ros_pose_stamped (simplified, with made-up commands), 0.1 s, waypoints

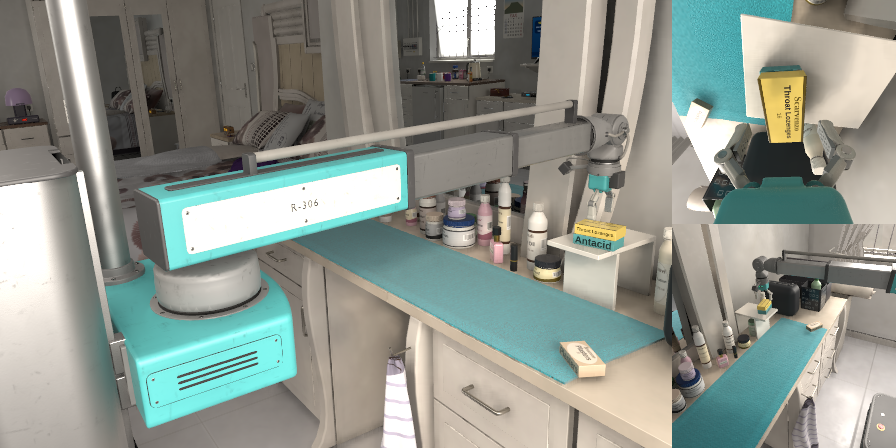R 982 66 221, 0 0 -100, 98 19 0, 70. Camera -170 -754 625, 47 83 -29, 86 -51 -6
pose: {position: {x: 0.9818, y: 0.0663, z: 0.2207}, orientation: {x: -0.638, y: -0.770, z: -0.001, w: 0.002}}
gripper: {position: 0.0700}

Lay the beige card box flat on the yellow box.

pose: {position: {x: 0.9738, y: 0.0608, z: 0.2204}, orientation: {x: -0.638, y: -0.770, z: -0.002, w: 0.002}}
